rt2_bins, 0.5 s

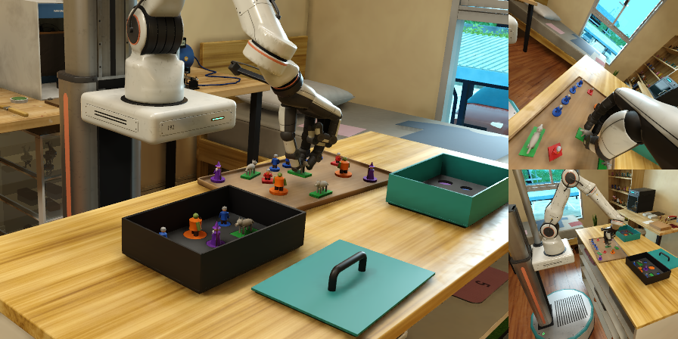R 518 37 909, 1 4 -100, 7 100 4, 8, tips 21 50 176, 34 79 178, 9 80 178, -14 57 87, -30 57 78. Base. Camera 1317 -1050 1314, -62 72 -31, 74 67 6

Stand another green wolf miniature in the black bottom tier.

0 141 81 161 128 129 90 255 128 128 128 128 128 128 128 128 128 127 129 123 127 129 125 128 128 128
